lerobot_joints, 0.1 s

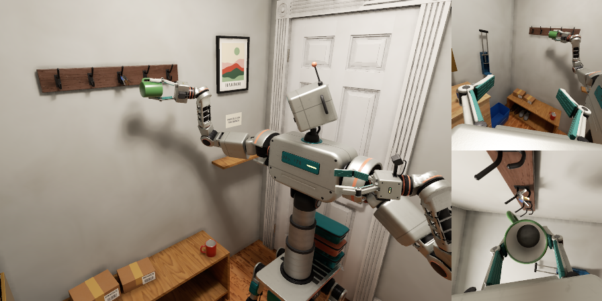R joints 79 69 -17 109 62 -87 -50, 553 -611 1166, 92 -35 15, 4 -31 -95, 76. L joints 13 60 42 132 -77 79 -36, 375 301 949, 49 -87 -9, -87 -49 -8, 144. Torso joints 362. Camera 1151 666 1350, -60 -71 -35, -76 65 0
{"right_j1.pos": 78.6, "right_j2.pos": 69.4, "right_j3.pos": -16.8, "right_j4.pos": 109.0, "right_j5.pos": 61.8, "right_j6.pos": -87.4, "right_j7.pos": -49.7, "right_grip.pos": 53, "left_j1.pos": 13.5, "left_j2.pos": 60.5, "left_j3.pos": 42.0, "left_j4.pos": 132.3, "left_j5.pos": -77.4, "left_j6.pos": 78.8, "left_j7.pos": -36.1, "left_grip.pos": 100, "t1.pos": 361.7}

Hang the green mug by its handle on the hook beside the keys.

{"right_j1.pos": 93.3, "right_j2.pos": 65.0, "right_j3.pos": -18.9, "right_j4.pos": 99.8, "right_j5.pos": 69.0, "right_j6.pos": -96.2, "right_j7.pos": -56.8, "right_grip.pos": 46, "left_j1.pos": 13.4, "left_j2.pos": 60.5, "left_j3.pos": 42.1, "left_j4.pos": 132.3, "left_j5.pos": -77.4, "left_j6.pos": 78.9, "left_j7.pos": -36.2, "left_grip.pos": 100, "t1.pos": 361.8}
